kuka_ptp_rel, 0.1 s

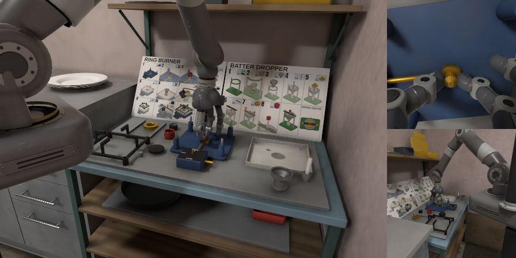R joints 3 44 12 102 -24 42 -15, 610 67 838, 0 1 -100, 93 36 0, 13, tips 0 -20 176, 30 59 178, 0 17 179, -30 58 178. Torso joints 770. Base. Camera -9 -561 1231, 61 68 -39, 75 -66 2

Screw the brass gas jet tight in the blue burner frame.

PTP_REL {A1 -2.65, A2 -0.08, A3 -3.14, A4 -0.22, A5 3.22, A6 0.07, A7 10.04}
GRIP(0.0)
SET_thumb({thumb_x 0.0, thumb_y 1.3, thumb_z -0.4})
